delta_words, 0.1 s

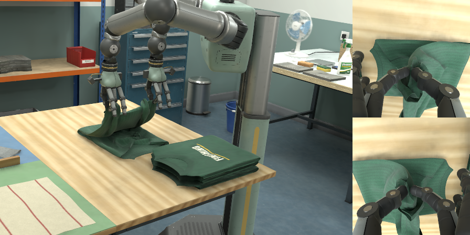R -53 557 1867, 0 100 1, 63 1 -78, 1, tips 0 -14 144, 23 78 145, 0 5 145, -23 78 145. L -222 557 1729, 0 100 0, -64 0 77, 0, tips 0 8 145, 23 -80 145, 0 -10 147, -23 -78 145. Base. Camera 733, 2 32 95, 100 -8 0

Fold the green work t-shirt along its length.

R right 10 down 23 near 13 tipaway 0 close 1t500517492i500500500m500476486r500500500 L right 10 down 23 near 13 close 1t500481489i500500500m500530483r500500500 B500500500
